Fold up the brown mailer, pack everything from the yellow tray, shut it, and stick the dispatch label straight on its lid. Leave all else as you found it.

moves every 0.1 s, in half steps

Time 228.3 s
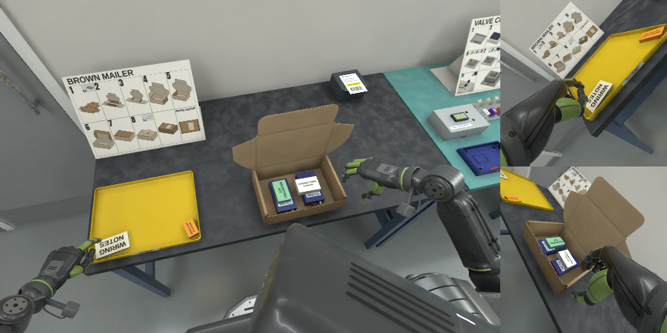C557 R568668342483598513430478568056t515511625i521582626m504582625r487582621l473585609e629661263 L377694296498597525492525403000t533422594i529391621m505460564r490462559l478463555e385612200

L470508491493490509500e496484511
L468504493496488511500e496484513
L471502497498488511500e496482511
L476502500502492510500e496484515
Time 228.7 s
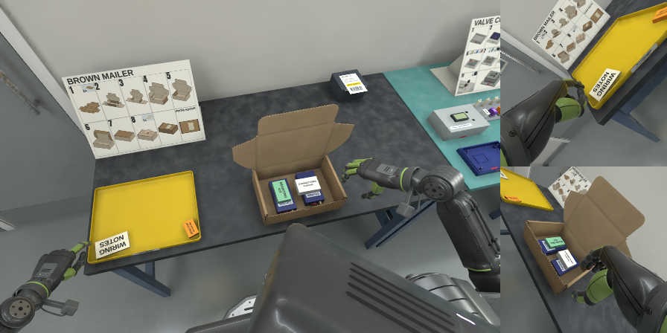C557 R568669342483598513430479568056t515511625i521582626m504582625r487582621l473585609e629661263 L370696294489597521499521402000t533422594i529391621m505460564r490462559l478463555e385608202

L481498505505496507500e497482519
Re500500500 L489498508505498505500e495484519
Re505504503 L496496513507500503500e495484521
L510502509506506497500e496486523
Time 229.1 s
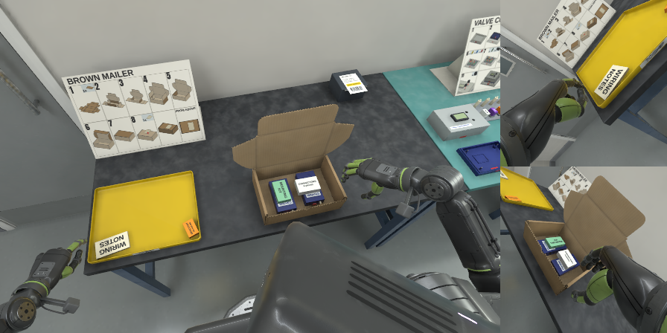C557 R568669342483598513430479568056t515511625i521582626m504582625r487582621l473585609e629661262 L367696296485596524500524403000t533422594i529390621m505460564r490462559l478463555e383606206

L514492510509508494500e496488515
L526500508507510491500e495494519
L530504507504512489500e495496519
L531504503502512489500
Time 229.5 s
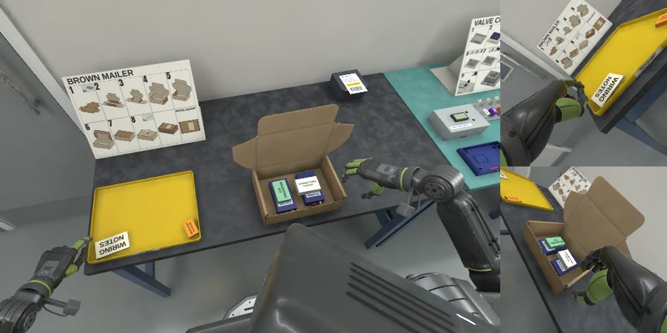C557 R568668342483598513430479568056t515511625i521582626m504582625r487582621l473585609e629661263 L372696298492595529494529405000t533422594i529390621m505460564r490462559l478463555e382603210

L533508501500512490500
L530506499500510490500
L524506496498508490500
L518504497499506492500
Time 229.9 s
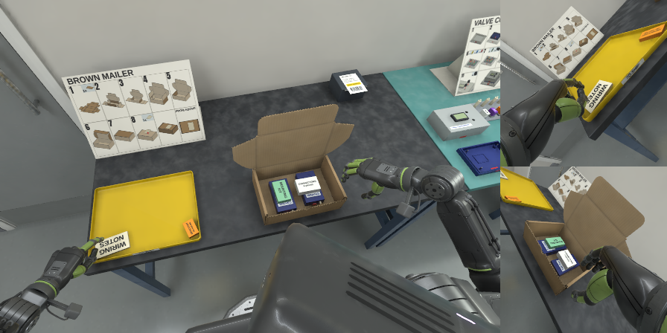C557 R568668342483598513430479568056t515511625i521582626m504582625r487582621l473585609e629661263 L378698298501595530489530405000t533422594i529390621m505460564r490462559l478463555e382603212

L512502498499504494500
L506500499
hold
hold
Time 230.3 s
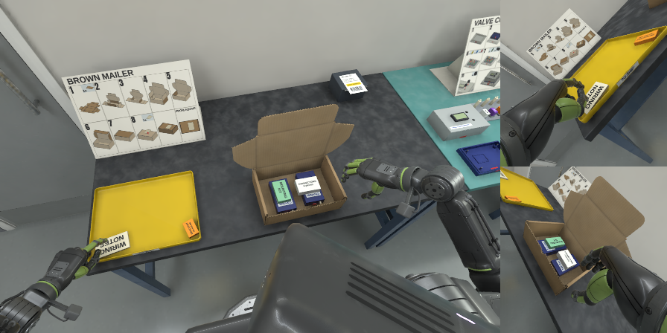C557 R568668342483598513430479568056t515511625i521582626m504582625r487582621l473585609e629661263 L380698297504596529488530405000t533422594i529390621m505460564r490462559l478463555e381603213

L502502500
L502522498
L500544498498500500500
L500546500
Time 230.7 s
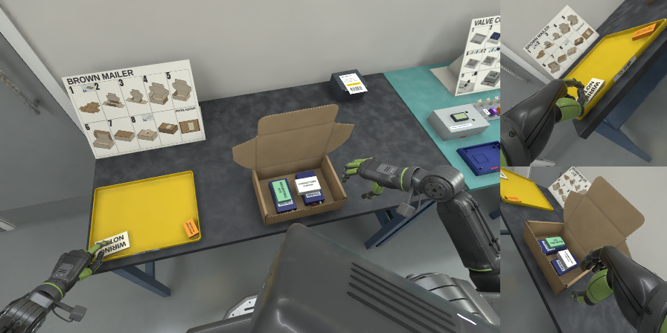C557 R568668342483598513430478568056t515511625i521582626m504582625r487582621l473585609e629661263 L380704297504596529488529405000t533422594i529390621m505460564r490462559l478463555e381607214

L500534500
L500516498
L502504500
hold
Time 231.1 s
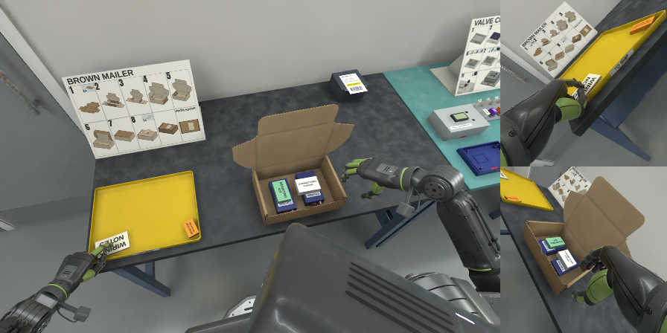C557 R568668342483598513430479568056t515511625i521582626m504582625r487582621l473585609e629661263 L380708297504596529488529405000t533422594i529390621m505460564r490462559l478463555e380610215

hold
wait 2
L500500500
L500502502
L502504502
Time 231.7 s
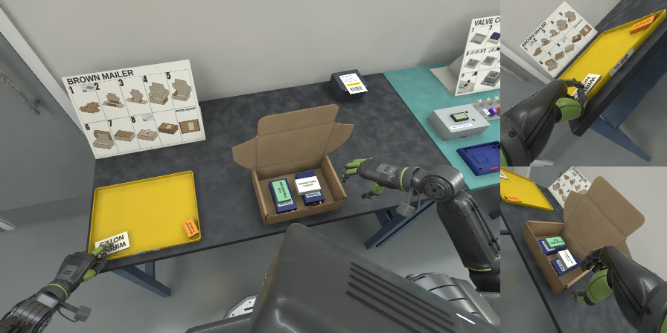C557 R568668342483598513430479568056t515511625i521582626m504582625r487582621l473585609e629661263 L380708298504596529488529405000t533422594i529390621m505460564r490462559l478463555e380611216

Li500500501
hold
hold
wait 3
L500502502
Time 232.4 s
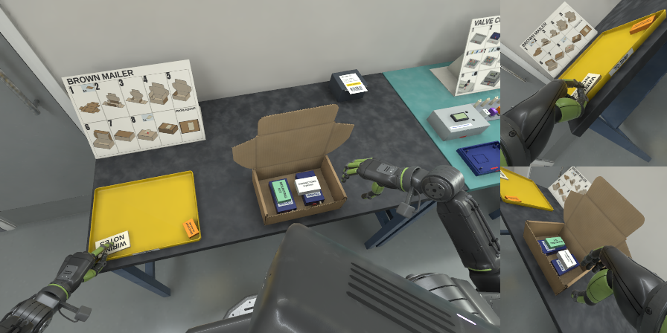C557 R568668342483598513430478568056t515511625i521582626m504582625r487582621l473585609e629661263 L380709298504596529488529405000t533422594i529389621m505460564r490462559l478463555e380611216

hold
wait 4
L502502500
Li500502500
hold
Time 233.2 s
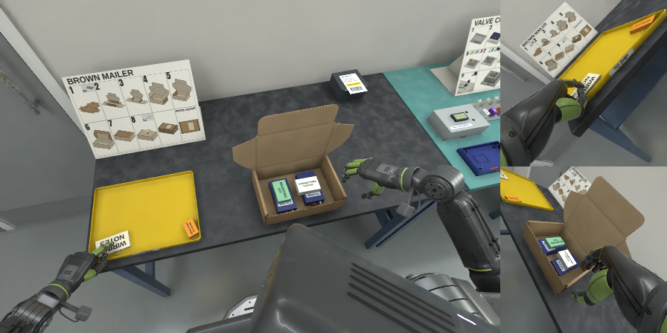C557 R568668342483598513430478568056t515511625i521582626m504582625r487582621l473585609e629661263 L380709298504596529488529405000t533422594i529389621m505460564r490462559l478463555e380611216

Li500503500
L500502500i500503501
hold
Li500504501
L500502502i500504502
L502502510i500504502
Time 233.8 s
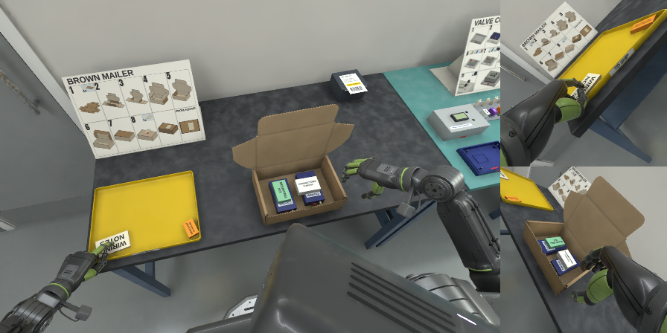C557 R568668342483598513430478568056t515511625i521582626m504582625r487582621l473585609e629661263 L380709298504596529488529405000t533422594i529390620m505460564r490462559l478463555e380612216

L503502518i500503502
L504502522i499503501
L504504524i499503501
L504504524
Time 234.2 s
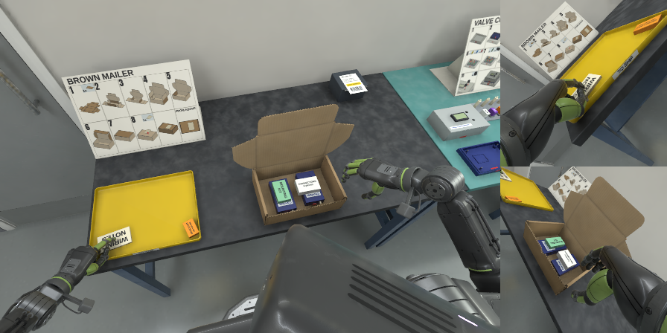C557 R569668341483598513430478568056t515511625i521582626m504582625r487582621l473585609e629661263 L380709303504595529488530405000t533421594i529391621m505460564r490462559l478463555e380614217

L504504524t500501501
L502504522
L502496522496498503500i500501501
L505468519494492501500
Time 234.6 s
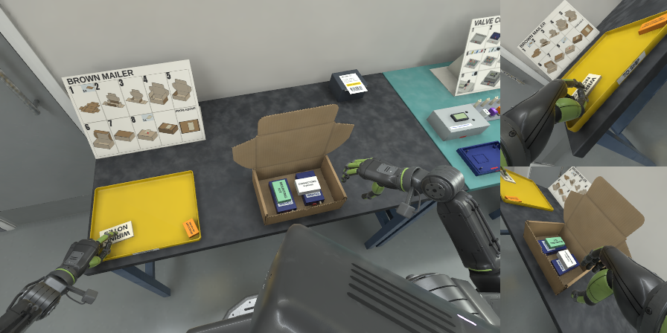C557 R568668342483598513430478568056t515511625i521582626m504582625r487582621l473585609e629661263 L381708307504596528489529405000t533422594i529391622m505460564r490462559l478463555e379616218

L510444523490484500500
L513440532484472501500i500499500
L517452540478464500500i500498499
L517456544477460498500
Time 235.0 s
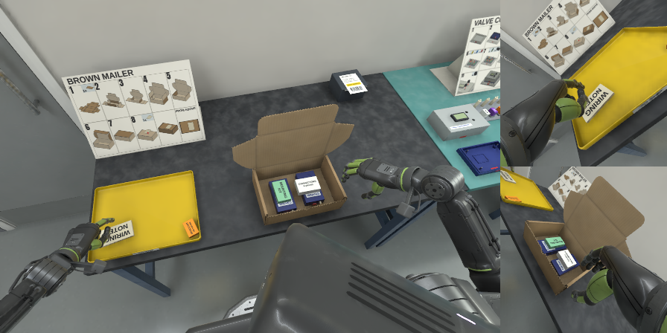C557 R569668342483598513430479568056t515511625i521582626m504582625r487582621l473585609e629661263 L383697314500599516510516402000t533422595i529391622m505460564r490462559l478463555e379613218

L519460541475458498500
L515460542476458500500
L514464536478462500500
L509478521488478500500
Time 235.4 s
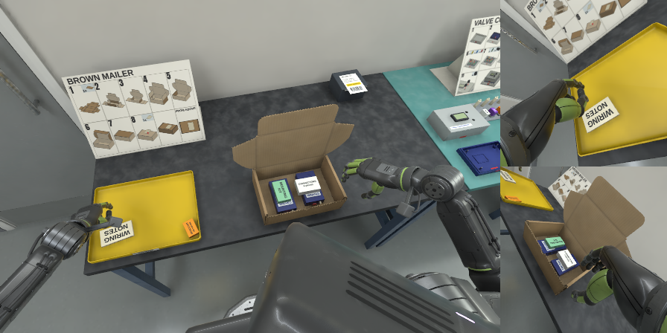C557 R568669342483598513430479568056t515511625i521582626m504582625r487582621l473585609e629661263 L387689322500600500537500407000t533422595i529390621m505460564r490462559l478463555e379622225

L503492506
hold
hold
hold
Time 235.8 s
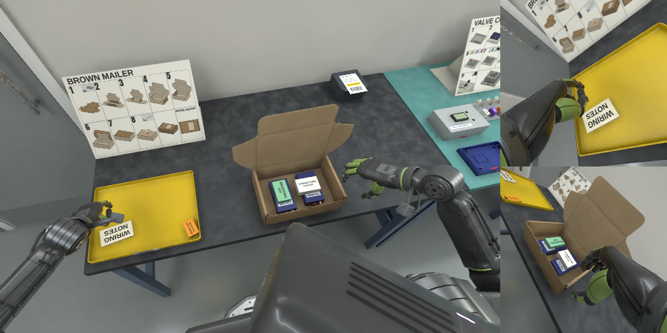C557 R568669342483598513430479568056t515511625i521582626m504582625r487582621l473585609e629661263 L387689322499600500538500408000t533422595i529390621m505460564r490462559l478463555e379624226

hold
L500500498
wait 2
L500498498
Lt500503504m500500501
Lt498521520i498501501m500501517r500500501
Lt493549531i496503503m500484546r500499503l500499501
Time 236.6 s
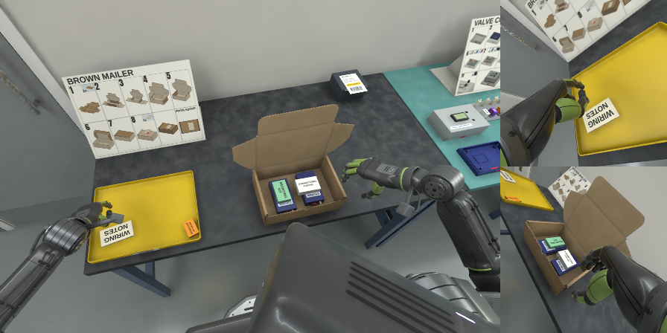C557 R568669342483598513430479568056t515511625i521582626m504582625r487582621l473585609e629661263 L387689322499600500538500407000t532428602i528390622m505461569r490462559l478463555e379623226

Lt488573525i496504503m500456556r500500503
Lt485565509m501437539r500498505l500499504
Lt489543497m501450514r500499504l501499503
Lm501474500r500499503l501499503
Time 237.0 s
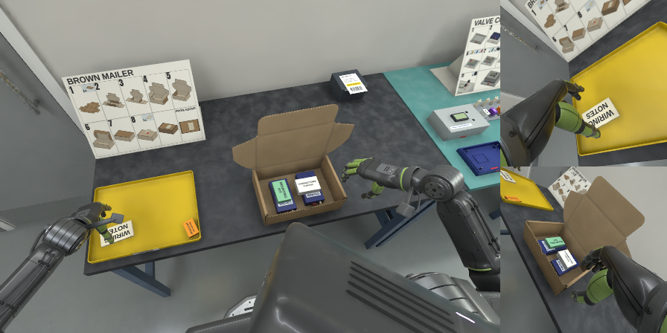C557 R568669342483598513430479568056t515511625i521582626m504582625r487582621l473585609e629661263 L387689322499600500538500407091t517505625i524395625m506402626r490461564l478462558e379623226

hold
Lr500499501
Lm500499500
Lt500498500i500502500m500503500
L502504500t500489501i500512500m500513500
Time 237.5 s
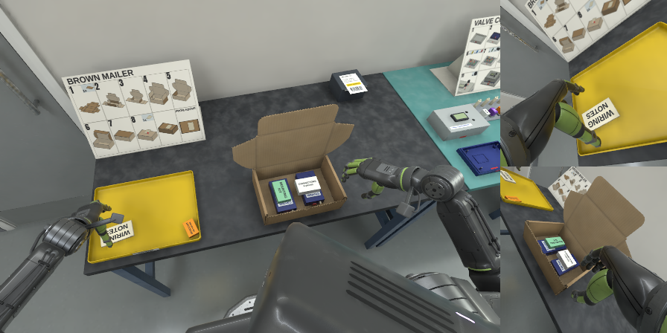C557 R568669342483598513430479568056t515511625i521582626m504582625r487582621l473585609e629661263 L387689322499600500538500407096t515511623i524397625m506395625r490460566l479461560e379623226

L504514501500498500500t500485501i500511500
L504524501500496498500t499487500i500508499m500513500
L504528501t499495500i500503499m500506500
L502534502t500497500i500501500m500501500
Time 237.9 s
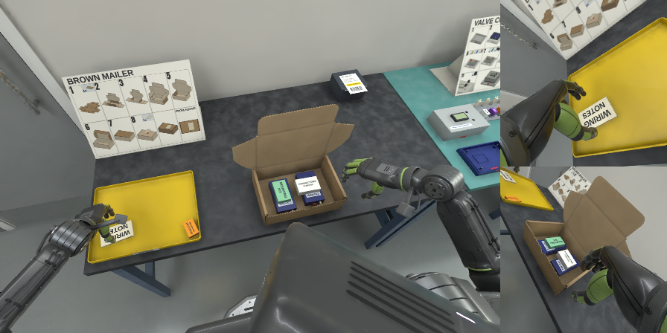C557 R568669342483598513430479568056t515511625i521582626m504582625r487582621l473585609e629661263 L387694322500600499540499408071t515496624i524409625m506410625r490460566l479461560e379626227

L502542500i500503500m500502500
L502544498
L500536498
L500522498
